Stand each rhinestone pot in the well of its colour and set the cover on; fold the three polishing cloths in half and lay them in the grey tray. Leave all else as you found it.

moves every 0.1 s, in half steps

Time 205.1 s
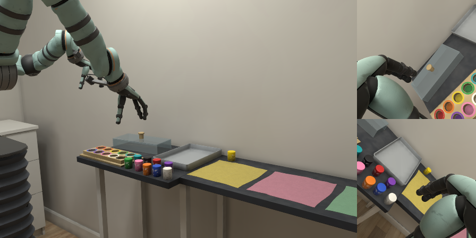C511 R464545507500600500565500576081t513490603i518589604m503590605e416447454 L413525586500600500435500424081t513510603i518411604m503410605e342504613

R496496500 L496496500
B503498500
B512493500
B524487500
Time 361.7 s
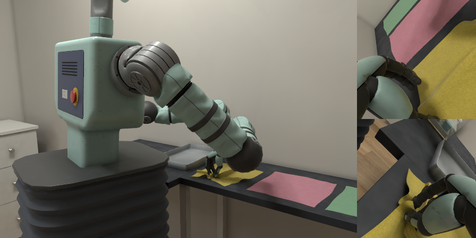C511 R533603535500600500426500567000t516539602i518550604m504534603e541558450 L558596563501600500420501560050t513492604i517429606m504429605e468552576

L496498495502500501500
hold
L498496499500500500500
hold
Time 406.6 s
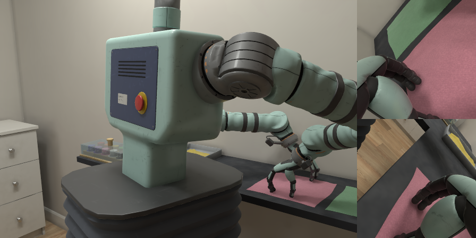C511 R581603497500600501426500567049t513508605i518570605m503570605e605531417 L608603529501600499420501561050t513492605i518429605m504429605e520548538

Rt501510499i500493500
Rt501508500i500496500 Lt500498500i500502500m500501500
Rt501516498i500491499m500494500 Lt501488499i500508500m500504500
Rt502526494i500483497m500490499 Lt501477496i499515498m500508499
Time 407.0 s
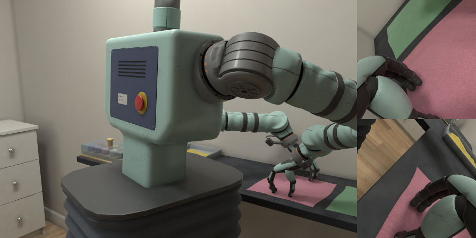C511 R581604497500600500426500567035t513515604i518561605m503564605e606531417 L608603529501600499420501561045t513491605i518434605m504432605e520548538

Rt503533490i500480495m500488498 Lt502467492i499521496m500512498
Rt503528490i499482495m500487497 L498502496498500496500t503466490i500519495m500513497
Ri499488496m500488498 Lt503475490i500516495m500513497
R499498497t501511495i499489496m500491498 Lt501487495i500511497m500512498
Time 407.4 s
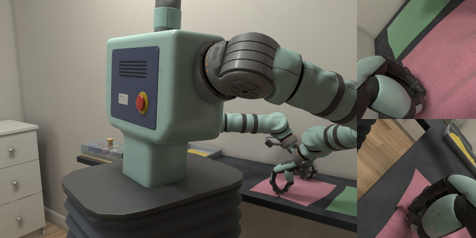C511 R581604497500600500426500567000t514538599i517549603m503551602e605532417 L608604529502600499420502561000t515460597i517453601m504445602e519549538

R498500499t502513494i500487495m500494499 Lt498517507i500492504m499496503
R497496501t502514494i500485495m500495499 Lt498515507i500495503m499498503
Rm500495499 Lt499507504i500498501m500498502
R498498499t502516492i499483493m501495499 Lt501487496i500508498m500505499
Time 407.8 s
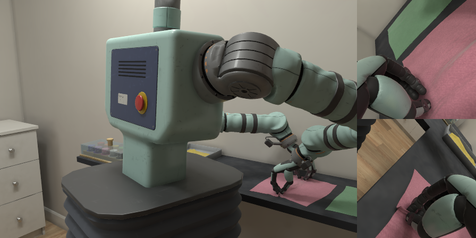C511 R581604497500600500426500567000t514539600i517548604m503545602e605532417 L608604529502600498420503561008t513469603i517450604m503447604e519549538

Rt502517492i499482493m501494499 Lt503475488i499516493m501509496
Rt502517491i499482492 Lt503476488i499516493m500510496
Rt502513494i497486494 Lt500513504i501493502m500497502
Rt501507498i497491497m500496499 Li502492503
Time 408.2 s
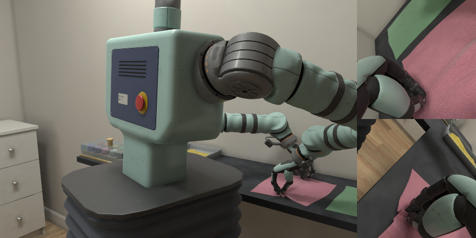C511 R581604497500600500426500567000t513540600i518545604m504545603e605531417 L608604529502600498420503561000t511460600i515454603m503453602e519549538

Rt501504500i499493498m500498500 Li504491503m500495503
Rt501500501i498495499m500499500
Rt501498501i499496499 Lt500506502i502494502m500498501
Rt501497501i499497499m500499500 Lt500506502i501494502
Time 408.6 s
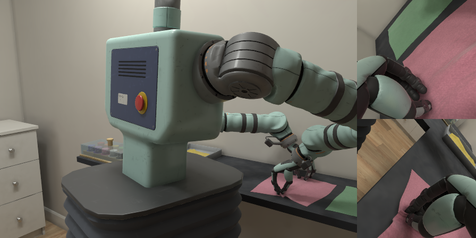C511 R581604497500600500426500567000t512538601i518546605m504545604e605531417 L608604529502600498420503560009t513470604i518448605m504448605e519549538

Rt501496502i500498499m500499500 Lt500506502
Lt500506501m499500500
Rt501497501i500499500m499500500 Lt500507501m500501500
Rt501498501m500501500 Li500496500
Ri499500500
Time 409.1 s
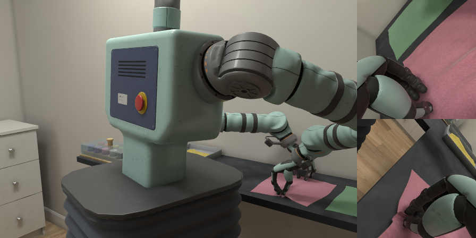C511 R581604497500600500426500567000t513533603i518545605m503545605e605531417 L608603529502600498420503561013t513473604i519447606m503448605e519549538

hold
Rt500499500i500501500 Lt500506501
Li499500500
Rt500501500i500499500m500499500 Li499501500
Rt501505499i500496499m500498500 L496498500i499502500
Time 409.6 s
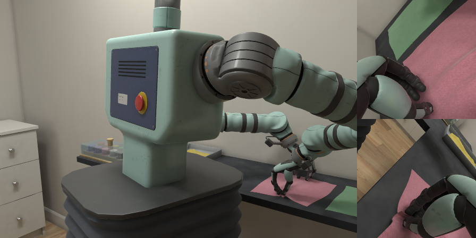C511 R581604497500600500426500567000t513533603i518545605m504545605e605531417 L608603529502600498420503561015t513474604i518445606m504448605e519549538

Rt501510497i499493498m500496499 L496494500
Rt501511496i499492497 L497488501i500502500
Rm500497499 L497484501t500500501i500502500
Rm500497499 L497482501t500496500
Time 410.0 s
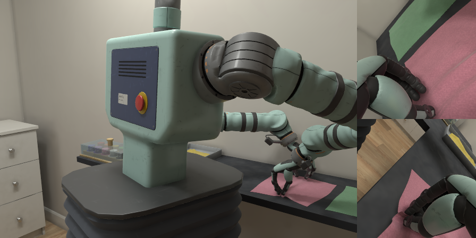C511 R581604497500600500426500567000t513534604i517544605m504543604e606531417 L608602529502600498420503560018t513478605i518447606m504448605e518549539

L498484499
L498486499
Rt501511496i500492497 L498488499t500498499
L497490501
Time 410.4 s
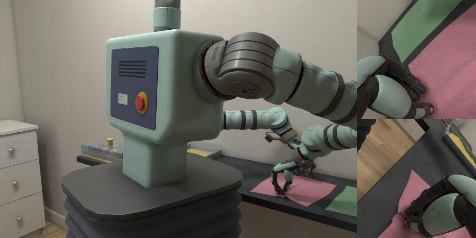C511 R581604497500600500426500567000t513534604i517544605m504543605e605531417 L608599529502600498420503561014t513474605i518448606m504448605e518549540

L497492501
hold
Rt501511496
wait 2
R498496499m500496499 L497496498t500504500i500497499m500496500
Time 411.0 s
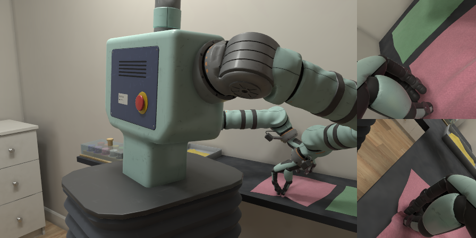C511 R581604497500600500426500567000t513535604i518544605m504543605e606531417 L608599529502600498420503560013t513474604i518448606m504448605e518549540

R498490499 L497494498t500509500i500491499m500491500
R498486499m500496498 L497492498t500514500i500486500m500486500
R497484501i499491497 L498492496t500515500i500485500m500485500
R497484501t501511496 L496492495
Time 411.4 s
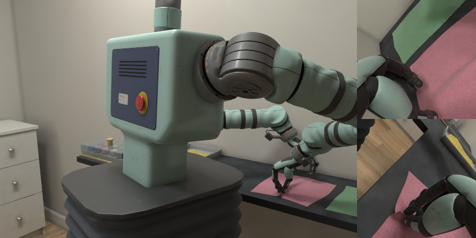C511 R581601497500600500426500567000t513535604i519544605m503542605e606530416 L608598529502600498420503561042t513488605i518433605m503433606e518549540

R499486502 L495492497
R499486502 L496494500i500498500
R497486501t501512495 L497492498502500501500
R498486499
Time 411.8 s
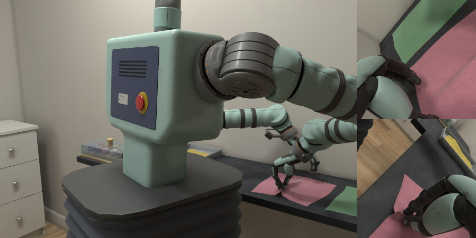C511 R581599497500600500426500567000t513535604i519543605m503542604e607528416 L608597528502600499420502561049t513492604i518430605m503430605e517549541

R498486499 L497492498
R498484499 L497492498
R498484499 L497494498
R499486502 L497494498
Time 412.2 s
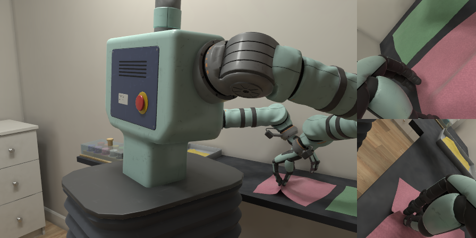C511 R581596497500600500426500567000t513535604i519543605m503542604e607527416 L608596528502600499420502561050t513492604i518430605m503430605e517549541

R499488502 L497494498
L496494500
hold
hold
hold
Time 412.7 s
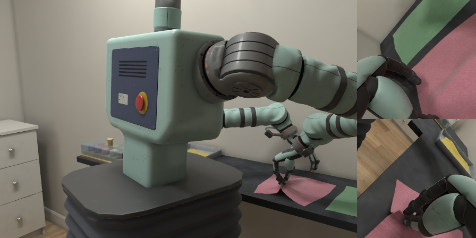C511 R581595498500600500426500567000t513535604i519543605m503542604e607526416 L607596528502600499420502561050t513492604i518430605m503430605e517549541

L498502499
L497510498
L497514498
L497518498499500502500
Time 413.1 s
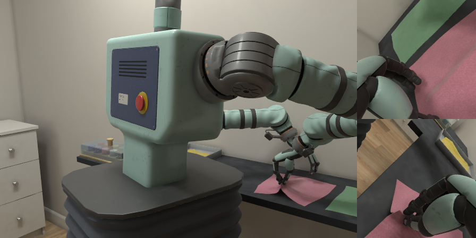C511 R581595498500600500426500567000t513535604i519543605m503542604e607526416 L607598528502600499420502561050t513492604i518430605m503430605e517549540

L498518496
L498518496
L497514498
L497510501
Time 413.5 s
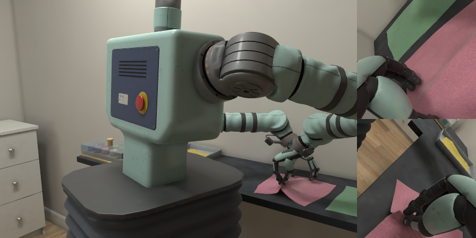C511 R581595498500600500426500567000t513535604i519543605m503542604e607526416 L607603527501600499420501561050t513492604i518430605m503430605e518550539

hold
L497498498
hold
hold
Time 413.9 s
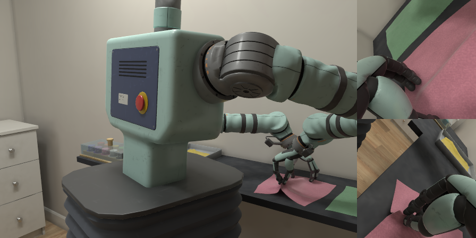C511 R581595498500600500426500567000t513535604i519543605m503542604e607526416 L607603527501600499420502560050t513492604i518430605m503430605e518550538

hold
L497498501
hold
L497500498
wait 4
Lt500494500i500505500m500505500
hold
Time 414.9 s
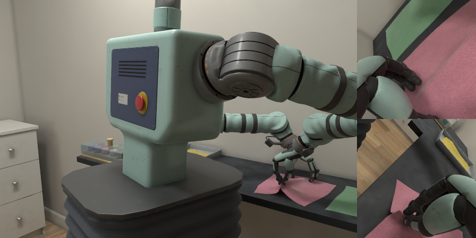C511 R581595498500600500426500567000t513535604i519543605m503542604e607526416 L607603527501600499420501560049t513492604i518430605m503430605e518550538

Li500505500m500505500
L497500501i500505500m500505500
Li500505500m500505500
Lt500499500i500505500m500505500
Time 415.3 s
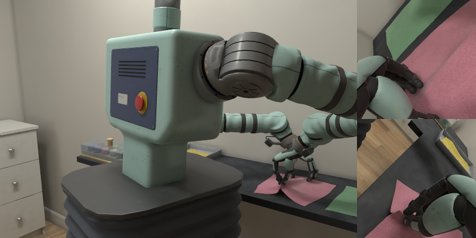C511 R581595498500600500426500567000t513535604i519543605m503542604e607526416 L607603527501600499420501560041t513490604i518438605m503436605e518550538

Li500505500m500505500
Li500505500m500506500
Lt500499500i500505500
L496500500i500505500m500501500
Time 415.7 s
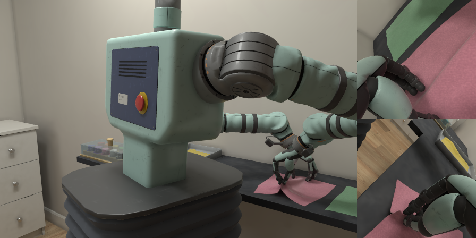C511 R581595497500600500426500567000t513535604i519543605m503542604e607526416 L608603527501600499420502561037t513491604i518444605m503438606e518550538

Li500505500
Li500505500
Li500505500
Li500505500
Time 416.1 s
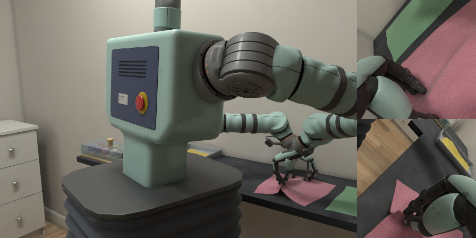C511 R581595498500600500426500567000t513535604i519543605m503542604e607526416 L608603527501600499420502560034t513490604i518450606m503437606e518550538

Li500506500
Li500506500
L496502500i500507500
Li500508499
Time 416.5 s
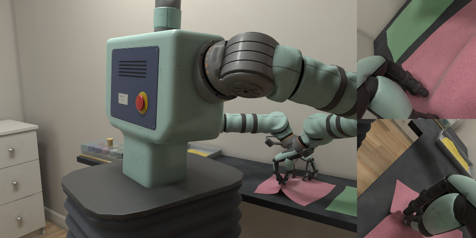C511 R581595497500600500426500567000t513535604i519543605m503542605e607526416 L608603527501600498420502560032t513490604i518454607m503438606e518550538

L495502501t500491499i500507497m500504499
Lt501478496i499515493m500508497
Lt503466491i498518490m500513496
Lt503466489i498515491m500512496
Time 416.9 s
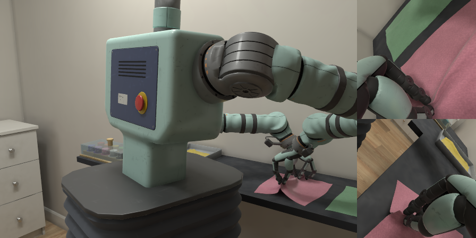C511 R581595498500600500426500567000t513535604i519543605m503542605e607526416 L607604528501600499420501560009t513478603i517467602m503446603e518550538

Lt503473490i498512492m500510498
Lt503474490i497515490m500507499
Li497516490
L498500499t504474489m501503500
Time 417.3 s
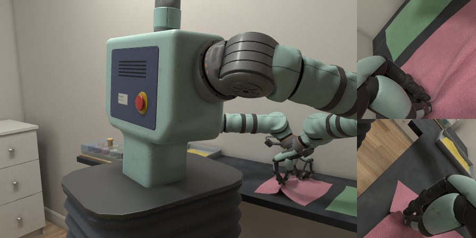C511 R581595498500600500426500567000t513535604i519543605m503542605e607526416 L607604527501600499420501560000t512473603i518464603m503456601e518550538

Lt504473488m501504499
Lm500504499
Lt504473488
Lm500502500
